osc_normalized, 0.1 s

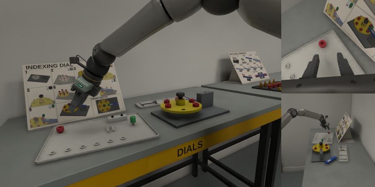R 564 -598 103, 48 -35 -80, -58 -81 0, 40. Camera 587 10 260, -42 -88 -22, -89 44 -6

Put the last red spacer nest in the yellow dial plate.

[0.115, -0.035, -0.058, -0.009, -0.013, -0.005, 0.27]
